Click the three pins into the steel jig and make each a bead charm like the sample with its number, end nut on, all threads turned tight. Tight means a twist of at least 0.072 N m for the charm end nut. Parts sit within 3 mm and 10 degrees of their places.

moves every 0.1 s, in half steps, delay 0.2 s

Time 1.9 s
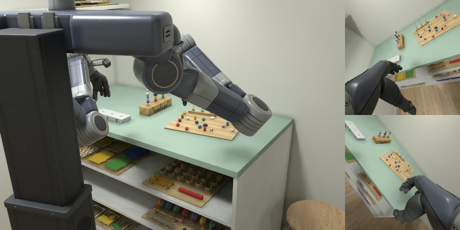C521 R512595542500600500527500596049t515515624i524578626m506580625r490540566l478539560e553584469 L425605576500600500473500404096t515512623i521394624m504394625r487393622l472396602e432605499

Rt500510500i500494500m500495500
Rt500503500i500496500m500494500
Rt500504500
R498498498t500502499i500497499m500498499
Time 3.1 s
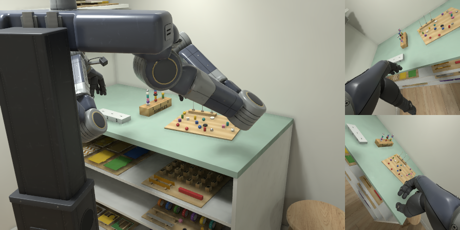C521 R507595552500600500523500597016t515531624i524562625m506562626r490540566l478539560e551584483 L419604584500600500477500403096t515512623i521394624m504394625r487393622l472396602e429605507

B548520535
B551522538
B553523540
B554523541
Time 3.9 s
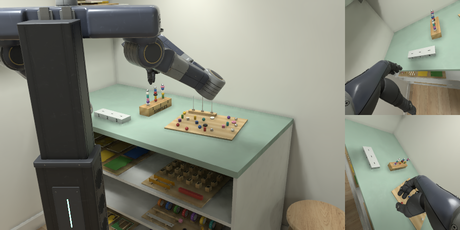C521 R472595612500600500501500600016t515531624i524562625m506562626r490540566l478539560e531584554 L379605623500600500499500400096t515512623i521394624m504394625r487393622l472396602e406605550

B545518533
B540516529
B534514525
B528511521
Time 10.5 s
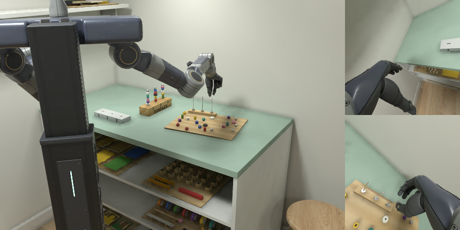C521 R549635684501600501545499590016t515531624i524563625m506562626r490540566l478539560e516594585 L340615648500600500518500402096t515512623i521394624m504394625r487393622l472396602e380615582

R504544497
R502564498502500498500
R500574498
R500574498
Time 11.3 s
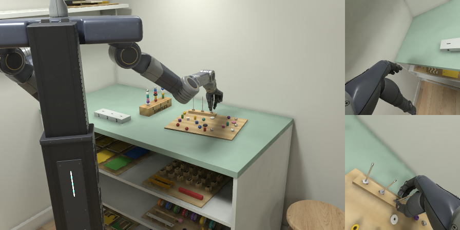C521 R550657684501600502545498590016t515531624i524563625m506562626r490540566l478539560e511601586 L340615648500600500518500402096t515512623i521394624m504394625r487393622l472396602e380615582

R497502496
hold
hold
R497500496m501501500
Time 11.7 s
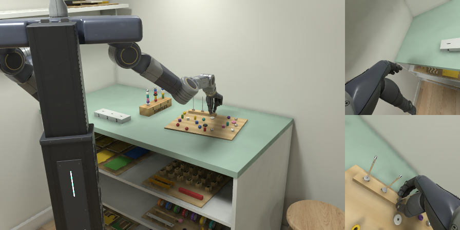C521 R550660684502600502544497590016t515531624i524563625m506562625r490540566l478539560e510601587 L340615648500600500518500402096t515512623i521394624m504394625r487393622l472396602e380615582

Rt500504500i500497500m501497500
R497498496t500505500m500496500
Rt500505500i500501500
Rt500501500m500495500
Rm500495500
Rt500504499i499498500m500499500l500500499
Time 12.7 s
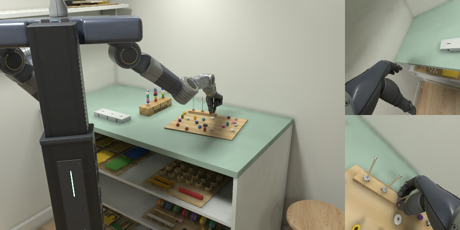C521 R550660684501600502545498589010t515535625i523561625m506557625r490540566l479539559e510601586 L340615648500600500518500402096t515512623i521394624m504394625r487393622l472396602e380615582

R500492500r500500497
R500488500l500501498
R500484498
R498486498r500501498l500501499
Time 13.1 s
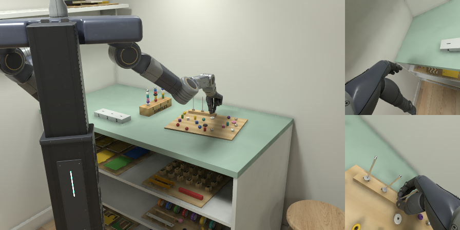C521 R550660684501600502545498589008t515536625i523560625m507558625r490540561l479539555e510601586 L340615648500600500518500402096t515512623i521394624m504394625r487393622l472396602e380615582

hold
hold
Rr499501499
R498496498
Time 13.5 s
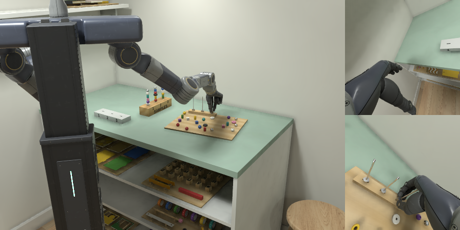C521 R550658684501600502545498589008t515536625i523560625m507558625r490540559l479540554e511601586 L340615648500600500518500402096t515512623i521394624m504394625r487393622l472396602e380615582

R498486498m499496498r500501499l500501499
R500476498r500501499
R498464498t501508497i500497499m500495498
R495456497m500496499r500501499
R493442497
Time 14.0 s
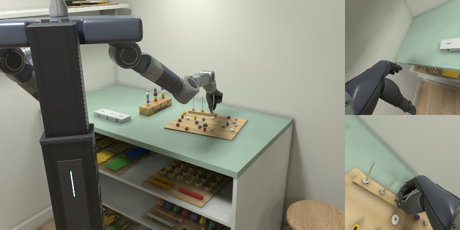C521 R550656684501600502545498589007t515537625i523560625m506557625r490541558l478541553e511600586 L340615648500600500518500402096t515512623i521394624m504394625r487393622l472396602e380615582

R488432498498502498500e516478498
R480432499t499506498e516476500
R474436500498502498500
R464444501498502498500
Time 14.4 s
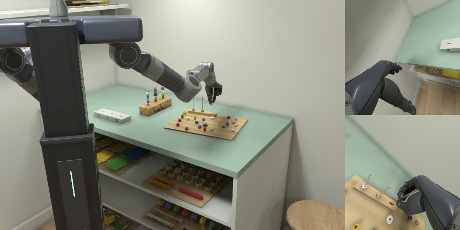C521 R549644684502600501545498589006t516537624i524560625m506557625r490542557l478541553e514597584 L340615648500600500518500402096t515512623i521394624m504394625r487393622l472396602e380615582

R454452503500502498500
R444464502500502498500
R436472503498502498500
R428480505498502498500e498498514
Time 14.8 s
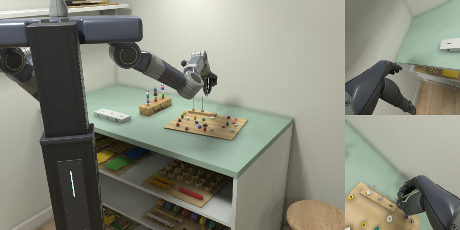C521 R541632685504600500546498589006t515537624i524560625m506557625r490542557l478541553e516595584 L340615648500600500518500402096t515512623i521394624m504394625r487393622l472396602e380615581

R424486503497502496500
R422490504
R420490504498502498500
R422490504498502498500
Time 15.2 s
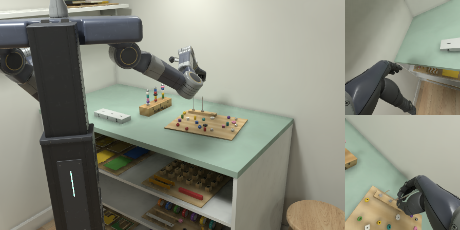C521 R526627686506600499548498588006t515537624i524560625m506557625r490542557l478541553e515595586 L340615648500600500518500402096t515512623i521394624m504394625r487393622l472396602e380616582

R422490506498502498500e488496530
R422492506498502498500e487492534
R422490506497502496500e483494537
R422490504e480496539
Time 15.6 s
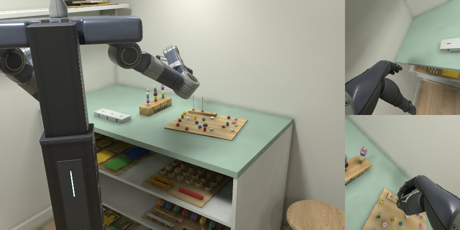C521 R509626687507600498549499587006t515537624i524560625m506557625r490542557l478541553e512596592 L340615648500600500518500402096t515512623i521394624m504394625r487393622l472396602e380615582

R422490504498502498500e478496540
R422490504498502498500e474494544
R422490506497502496500e472492545
R422492506e468490545
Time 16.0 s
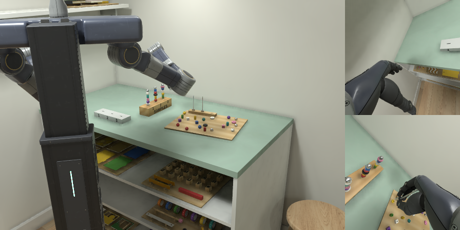C521 R494624688509600496551499586006t515537624i524560625m506557625r490542557l478541553e508595600 L340615648500600500518500402096t515512623i521394624m504394625r487393622l472396602e380615582

R422492504498502498500e466490545
R422492504497502496500
R422494504
R422494504500502498500
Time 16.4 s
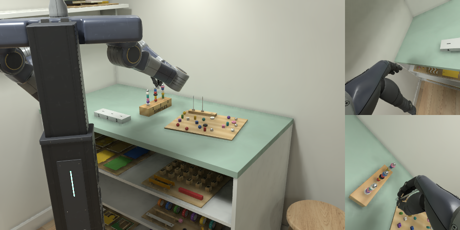C521 R474622690511599494552499585006t515537624i524560625m506557625r490542557l478541553e501593609 L340615648500600500518500402096t515512623i521394624m504394625r487393622l472396602e380615581

R422496504498502498500
R422498506497502496500e448484542
R422502506e447484540
R424506503500502498500e444490535
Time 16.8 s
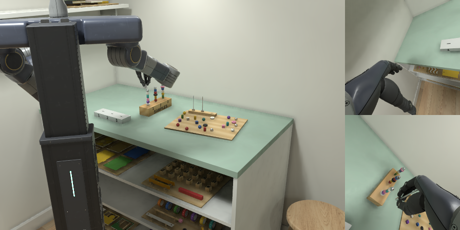C521 R457621691513599493553499585006t515537624i524560625m506557625r490542557l478541553e491592619 L340615648500600500518500402096t515512623i521394624m504394625r487393622l472396602e380615582

R424512503500502498500e440494529
R426518505497502496500e435494526
R428526505e434496522
R428530503500502498500e436498518
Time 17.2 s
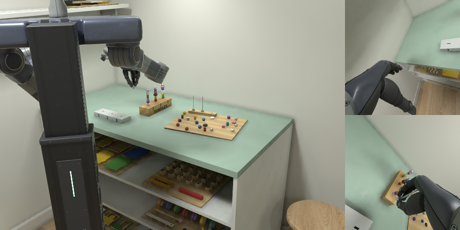C521 R440623693515599492555499584006t515537624i524560625m506557625r490542557l478541553e478590627 L340615648500600500518500402096t515512623i521394624m504394625r487393622l472396602e380615582

R430532502500502498500
R432532504500502498500
R434534504500502498500
R434534504500502498500
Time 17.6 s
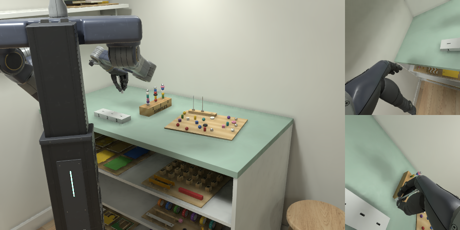C521 R424630694517598490556499583006t515537624i524560625m506557625r490542557l478541553e464589631 L340615648500600500518500402096t515512623i521394624m504394625r487393622l472396602e380616581

R432534504500502498500
R432534504500502498500
R436536503500500498500
R448534502500500498500
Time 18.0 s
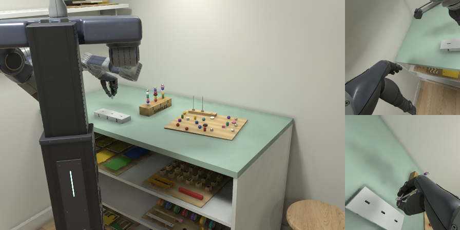C521 R409638696518598488557499582006t515537624i524560625m506557625r490542557l478541553e447588631 L340615648500600500518500402096t515512623i521394624m504394625r487393622l472396602e380615582

R462534500500502498500
R478530499t499506499i499497499m500495498
R490522499
R498512498
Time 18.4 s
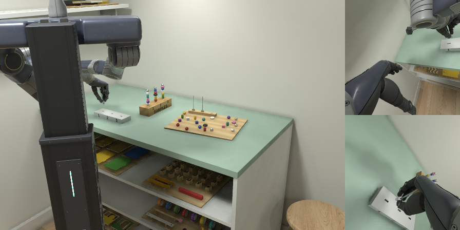C521 R397647696520597487558499581006t515537624i524560625m506557625r490542557l478541553e429585628 L339615648500600500518500402096t515512623i521394624m504394625r487393622l472396602e380615581

hold
hold
hold
hold
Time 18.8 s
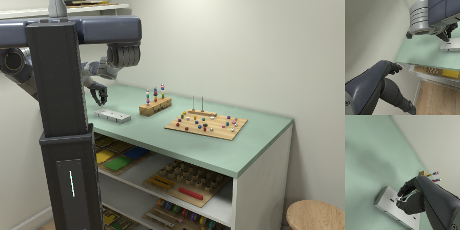C521 R396650697520597487558499581007t515536625i523559625m506556625r490542557l478541553e425585627 L339615648500600500518500402096t515512623i521394624m504394625r487393622l472396602e380615581

hold
R505498495
hold
hold
hold
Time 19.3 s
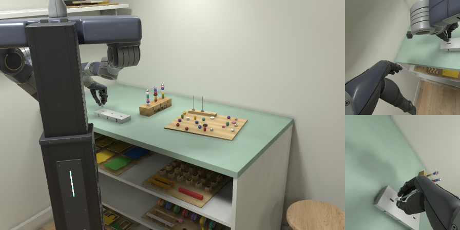C521 R396650696520597487558499581007t515536625i523559625m506556625r490542557l478541553e426585627 L339615648500600500518500402096t515512623i521394624m504394625r487393622l472396602e380615582

R504506499500496502500
R504516499503492504500
R504520499
R504516497
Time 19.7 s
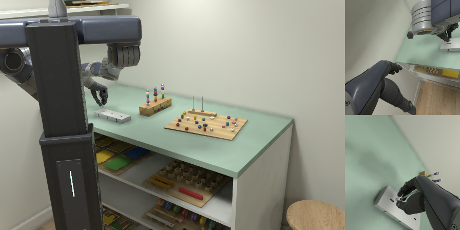C521 R396651697520597488557499582007t515536625i523559625m506556625r490542557l478541553e427586627 L339615648500600500518500402096t515512623i521394624m504394625r487393622l472396602e380615582

R502512498
R499510496
R499506496
R502504498
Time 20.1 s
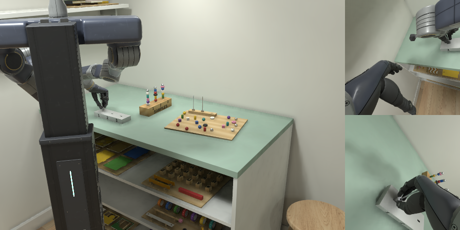C521 R397655697519597489556499583007t515536625i523559625m506556625r490542557l478541553e428588626 L339615648500600500518500402096t515512623i521394624m504394625r487393622l472396602e380615582

R502502498500500502500
R500498498503500504500
R504498497508500511500
R509500493515500520500e578530511
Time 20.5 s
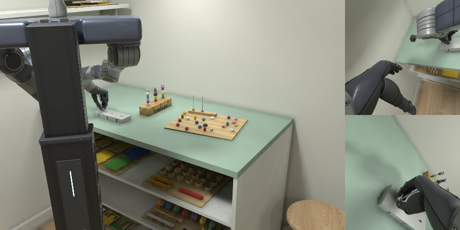C521 R396656697519598489555499583007t515536625i523559625m506556625r490542557l478541553e427588626 L339615648500600500518500402096t515512623i521394624m504394625r487393622l472396602e380615582

R513502490518500526500
R513502490516500524500
R507500493510500515500
hold
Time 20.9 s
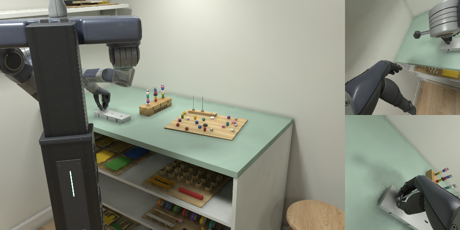C521 R397657697503600500556498583006t515536625i523559625m506556625r490542557l478541553e442594627 L340615648500600500518500402096t515512623i521394624m504394625r487393622l472396602e380615582

hold
hold
hold
R502498498
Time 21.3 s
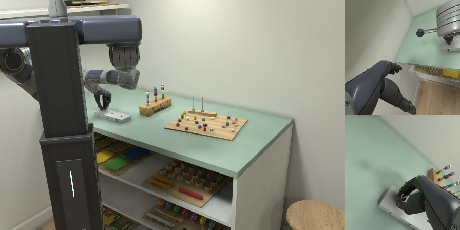C521 R398657696499600503556498583006t515536625i523559625m506556625r490542557l478541553e447597626 L339615648500600500518500402096t515512623i521394624m504394625r487393622l472396602e380615582

R502494498498500498500
R500488498497500496500
R496482501495500491500
R496480503487500482500
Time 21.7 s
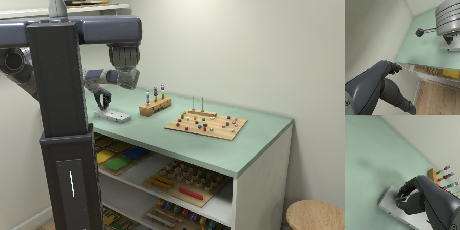C521 R398656696500600502556498583006t515536625i523559625m506556625r490542557l478541553e447597626 L340615648500600500518500402096t515512623i521394624m504394625r487393622l472396602e380615582

R492478503485500478500
R492476501485500478500
R494478499487500484500
R498488498495500493500
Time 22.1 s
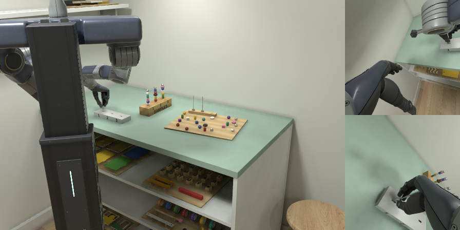C521 R397652697513599493555499583006t515536625i523559625m506556625r490542557l478541553e438591628 L339615648500600500518500402096t515512623i521394624m504394625r487393622l472396602e380615582

Rm500497498
hold
hold
hold
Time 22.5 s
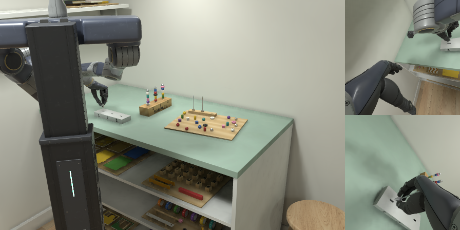C521 R396650697519598488555499583006t515536625i523559625m506556625r490542557l478541553e431587628 L339615648500600500518500402096t515512623i521394624m504394625r487393622l472396602e380615581

R500508498499498496500
R500516498499498492500
R500518498499500492500
R500516498
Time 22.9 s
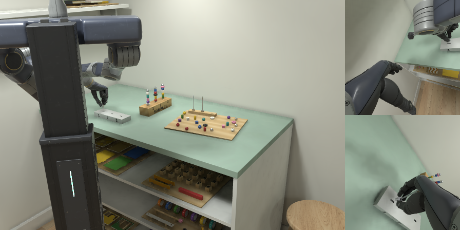C521 R396652697521597488555498584006t515536625i523559625m506556624r490542557l478541553e429586628 L340615648500600500518500402096t515512623i521394624m504394625r487393622l472396602e380615581

R501512496
R503508495
R502506498
R502504498
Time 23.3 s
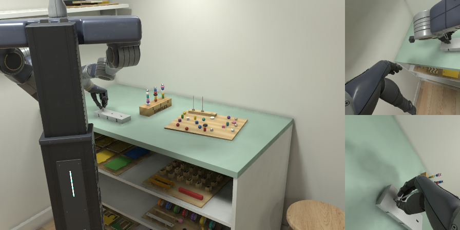C521 R396655697524596488555497584006t515536625i523559625m506556624r490542557l478541553e423586625 L339615648500600500518500402096t515512623i521394624m504394625r487393622l472396602e380615581

R499502496500498502500
R500500498503500504500
R504498497507500509500
R509500493511500517500t500508497m500498499
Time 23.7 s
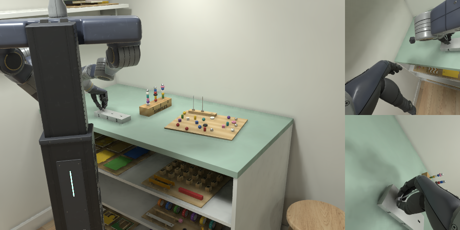C521 R396656697523597488554498584006t515536625i523559625m506556624r490542557l478541553e422586625 L339615648500600500518500402096t515512623i521394624m504394625r487393622l472396602e380615582

R513500490513500520500
R513500490518500524500
R509500493515500520500
R505500495
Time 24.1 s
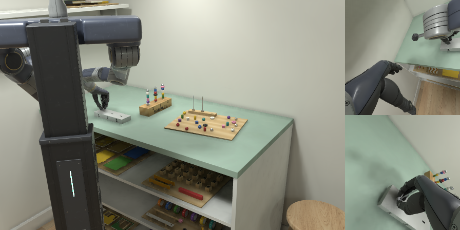C521 R397657697510599497555497584006t515537624i523560625m506556624r490542557l478541553e436592627 L340615648500600500518500402096t515512623i521394624m504394625r487393622l472396602e380615582

hold
R500500498
hold
hold
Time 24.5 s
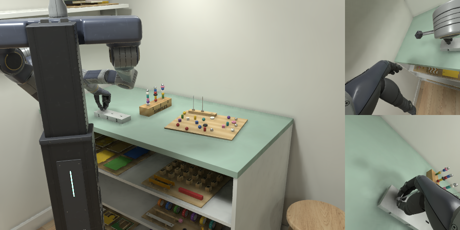C521 R397657696504600502555496583006t515537624i523560625m506556624r490542557l478541553e445596626 L339615648500600500518500402096t515512623i521394624m504394625r487393622l472396602e380615582

R500492498498500498500
R498486500495500493500
R496480503490500485500t501507498
R494476503487500480500
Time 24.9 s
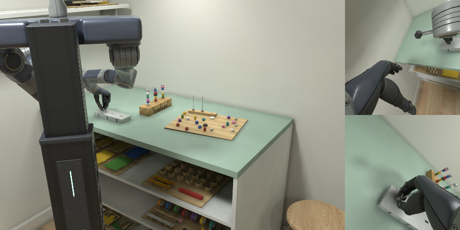C521 R397656696505600500555497583006t515537624i523560625m506556624r490542557l478541553e444596627 L340615648500600500518500402096t515512623i521394624m504394625r487393622l472396602e380615582

R492476501485500478500
R494476501485500480500
R498482498492500489500
hold
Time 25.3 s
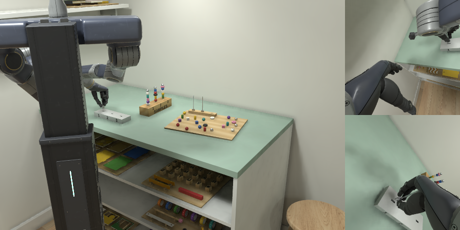C521 R397652697520597490555498584006t515537624i523560625m506556624r490542557l478541553e432589628 L339615648500600500518500402096t515512623i521394624m504394625r487393622l472396602e380615582

hold
R504500497500500500500
hold
hold
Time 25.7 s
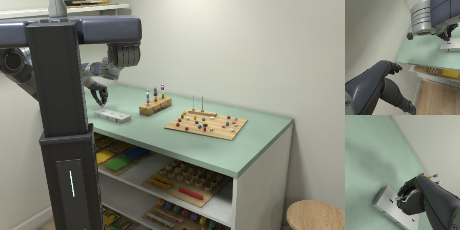C521 R397650697523597488555498584006t515537624i523560625m506556624r490542557l478541553e427586627 L340615648500600500518500402096t515512623i521394624m504394625r487393622l472396602e380615581

hold
hold
R501506496506512497500
R501514494509522495500
R501508492507516495500
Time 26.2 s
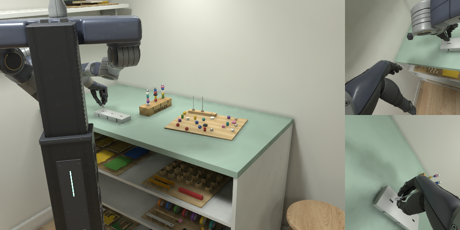C521 R397651697523597488556497583006t515537624i523560625m506556624r490542557l478541553e427586627 L339615648500600500518500402096t515512623i521394624m504394625r487393622l472396602e380615582

hold
hold
hold
hold
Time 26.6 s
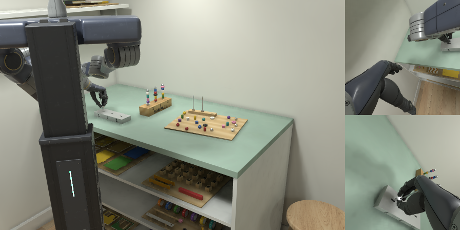C521 R396652696525596489563492577006t515537624i523560625m506556624r490542557l478541553e417583623 L339615648500600500518500402096t515512623i521394624m504394625r487393622l472396602e380615581

hold
R502498498501490504500
R504496499501478506500
R508500497501478504500
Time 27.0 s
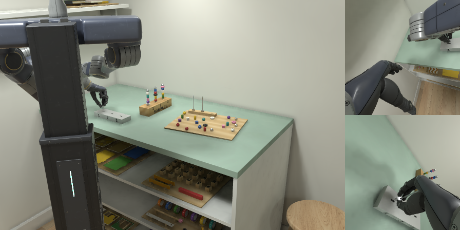C521 R396652697524596490562492578006t515537624i523560625m506556624r490542557l478541553e417583623 L339615648500600500518500402096t515512623i521394624m504394625r487393622l472396602e380615582

R506508497
R501514496
R499512496
R500508498
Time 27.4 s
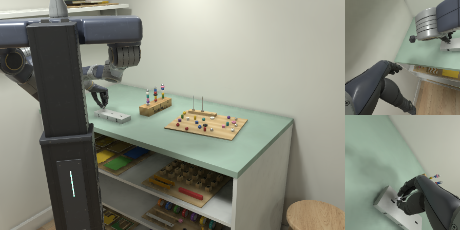C521 R397654697523597493553494585006t515537624i523560625m506556624r490542557l478541553e430589627 L340615648500600500518500402096t515512623i521394624m504394625r487393622l472396602e380615582

R500506498
R502504498500500502500
R500500500
R500502500503500504500
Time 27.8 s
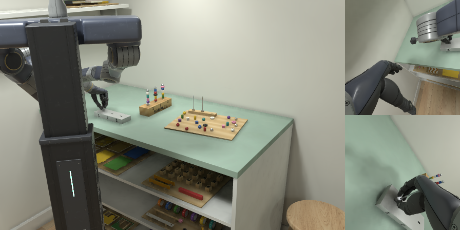C521 R397656697523597493553494585006t515537624i523560625m506556624r490542557l478541553e428589626 L339615648500600500518500402096t515512623i521394624m504394625r487393622l472396602e380615582

R501502496510500511500e540512508
R509504493513500518500t502507498i500496499m500499500
R513506490513500520500
R511504492513500516500
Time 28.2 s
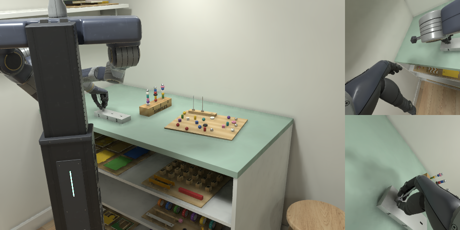C521 R396656697517598498553493584006t515537624i523560625m506556624r490542557l478541553e432590627 L339615648500600500518500402096t515512623i521394624m504394625r487393622l472396602e380616582

R505504495505500509500
hold
hold
R500496498498500498500
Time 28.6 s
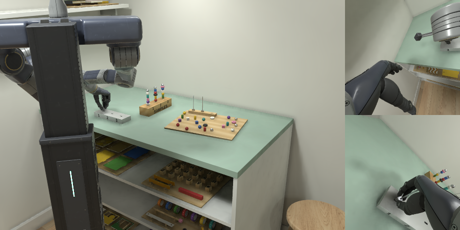C521 R398656696507600504554493584006t515537624i524559625m506557625r490542557l478541553e444595627 L340615648500600500518500402096t515512623i521394624m504394625r487393622l472396602e380616582

R500490498495500493500
R496484503492500485500
R494478503487500480500
R492474501485500478500
